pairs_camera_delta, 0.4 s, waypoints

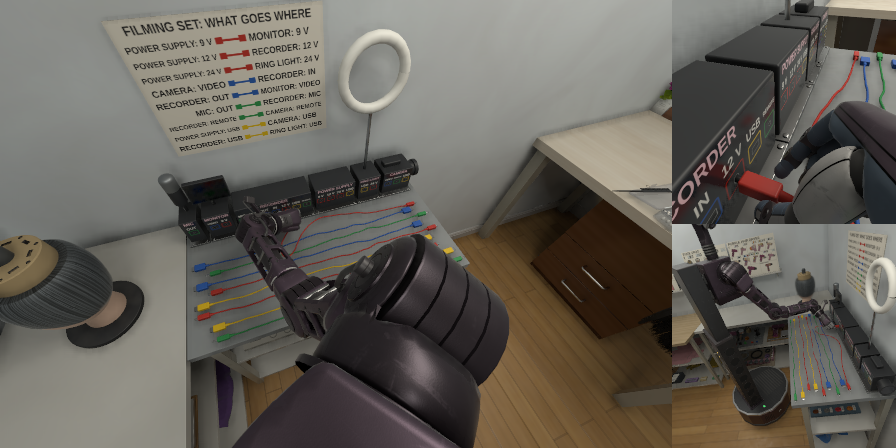R -149 -25 834, -18 -1 98, 95 -26 17, 10, tips 13 23 104, 13 56 105, 5 36 62, -8 34 55, -18 33 49. Base. Head -59 52. Camera 697, 0 -61 -79

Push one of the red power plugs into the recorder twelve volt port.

position x=-2 y=+1 z=+0 grip=-5 thumb thumb_x=+0 thumb_y=+4 thumb_z=+0 index index_x=+0 index_y=-3 index_z=+0 middle middle_x=+0 middle_y=+0 middle_z=+0 ring ring_x=+0 ring_y=-1 ring_z=+1 little little_x=+0 little_y=+0 little_z=-1 | base forward=+0 left=+0 turn_left=+0.0
